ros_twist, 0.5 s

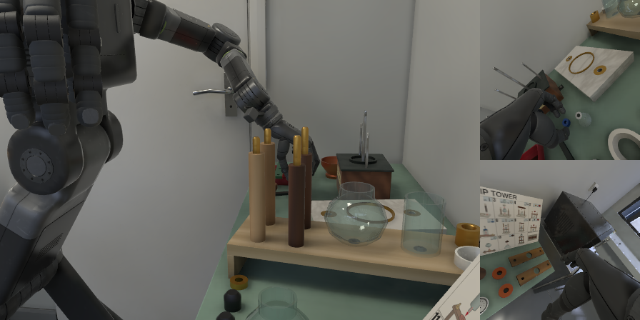R 287 -501 349, 0 0 -100, 50 -87 0, 96, tips 15 -12 123, 21 106 124, 4 106 125, -13 107 122, -28 104 102. L 425 217 71, 6 2 -100, -99 9 -6, 26, tips 15 -26 124, 23 -68 125, 7 -67 125, -10 -40 66, -21 -39 60. Base. Camera 440 -759 377, -15 95 -26, 99 15 -3

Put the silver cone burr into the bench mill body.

right_twist: {linear: {x: 0.000, y: -0.001, z: 0.000}, angular: {x: 0.00, y: 0.00, z: 0.00}}
right_gripper: {position: 0.096}
right_thumb: {thumb_x: 0.000, thumb_y: 0.000, thumb_z: 0.000}
right_index: {index_x: 0.000, index_y: 0.000, index_z: 0.000}
right_middle: {middle_x: 0.000, middle_y: 0.000, middle_z: 0.000}
right_ring: {ring_x: 0.000, ring_y: 0.000, ring_z: 0.000}
right_little: {little_x: 0.000, little_y: 0.000, little_z: 0.000}
left_twist: {linear: {x: 0.003, y: -0.046, z: -0.010}, angular: {x: -0.03, y: 0.01, z: -0.25}}
left_gripper: {position: 0.026}
left_thumb: {thumb_x: 0.000, thumb_y: 0.000, thumb_z: 0.000}
left_index: {index_x: 0.000, index_y: 0.000, index_z: 0.000}
left_middle: {middle_x: 0.000, middle_y: 0.000, middle_z: 0.000}
left_ring: {ring_x: 0.000, ring_y: 0.000, ring_z: 0.000}
left_little: {little_x: 0.000, little_y: 0.000, little_z: 0.000}
cmd_vel: {linear: {x: 0.000, y: 0.000}, angular: {z: 0.000}}
